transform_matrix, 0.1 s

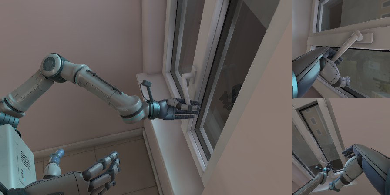R 369 -226 1483, 43 73 -53, 88 -46 10, 93, tips 15 -10 122, 21 103 119, 4 105 123, -13 105 119, -28 101 98. L 734 -46 1234, 83 -54 16, -47 -52 71, 54, tips 15 -11 122, 21 -83 122, 4 -76 122, -12 -84 120, -28 -86 105. Camera 404 -477 1972, 20 57 -80, 94 -34 0
right matrix: 0.170 0.885 0.434 0.369 0.515 -0.455 0.726 -0.226 0.840 0.100 -0.533 1.483; gripper: 0.093; thumb: 0.015 -0.010 0.122; index: 0.021 0.103 0.119; middle: 0.004 0.105 0.123; ring: -0.013 0.105 0.119; little: -0.028 0.101 0.098
left matrix: 0.301 -0.474 0.828 0.734 0.667 -0.516 -0.538 -0.046 0.682 0.714 0.161 1.234; gripper: 0.054; thumb: 0.015 -0.011 0.122; index: 0.021 -0.083 0.122; middle: 0.004 -0.076 0.122; ring: -0.012 -0.084 0.120; little: -0.028 -0.086 0.105

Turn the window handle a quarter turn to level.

right matrix: 0.169 0.885 0.435 0.370 0.516 -0.455 0.725 -0.227 0.840 0.101 -0.534 1.484
left matrix: 0.306 -0.490 0.816 0.727 0.753 -0.400 -0.522 -0.065 0.582 0.775 0.247 1.270; gripper: 0.039; index: 0.021 -0.060 0.121; middle: 0.004 -0.080 0.122; little: -0.028 -0.085 0.106
